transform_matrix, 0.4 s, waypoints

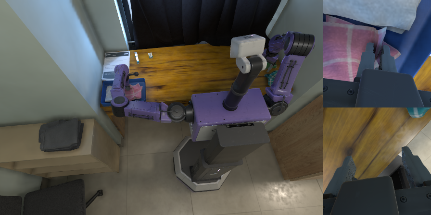R 443 -394 164, 0 0 -100, -71 -71 0, 80. L 464 554 33, 3 1 -100, 100 5 3, 14. Base. Camera -342 318 1179, 47 0 -88, -8 -100 -4
right matrix: 0.707 -0.707 -0.001 0.443 -0.707 -0.707 -0.003 -0.394 0.002 0.003 -1.000 0.164; gripper: 0.080
left matrix: -0.054 0.998 0.033 0.464 0.999 0.054 0.006 0.554 0.004 0.033 -0.999 0.033; gripper: 0.014
base: 0.000 0.000 0.000

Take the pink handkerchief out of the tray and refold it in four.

right matrix: 0.707 -0.707 -0.001 0.443 -0.707 -0.707 -0.003 -0.394 0.001 0.003 -1.000 0.163
left matrix: -0.067 0.998 0.019 0.465 0.998 0.067 0.003 0.557 0.002 0.019 -1.000 0.034; gripper: 0.024
